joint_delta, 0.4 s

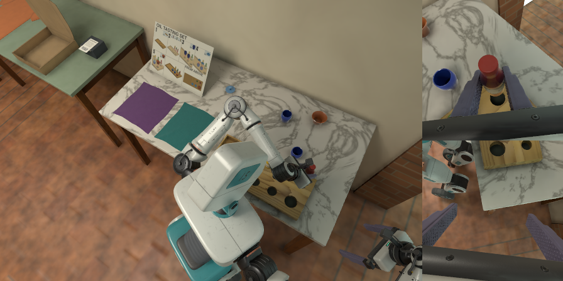R joints 139 69 -115 88 -49 104 -70, 399 -350 220, -4 42 -91, 100 9 0, 128. L joints 120 8 -102 109 -108 76 98, 491 -55 140, 68 -11 -73, -15 -99 1, 37. Torso joints 225. Base. Camera -59 -219 1246, 22 43 -87, 83 -55 -6

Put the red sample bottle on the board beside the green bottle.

L473466472519462523586463 B500500500
